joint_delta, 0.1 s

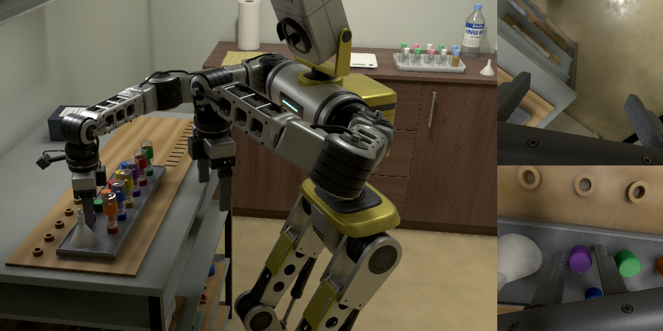R joints 87 7 -85 49 -96 91 52, 575 -63 916, 0 -1 -100, -17 -98 1, 34. L joints 110 50 -87 117 110 -100 69, 362 179 1060, 0 0 -100, 0 100 0, 110. Torso joints 384. Base. Camera 687 1117 1607, -35 -82 -45, -92 38 1

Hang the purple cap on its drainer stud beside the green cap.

R524500509500510524500504 B500500500
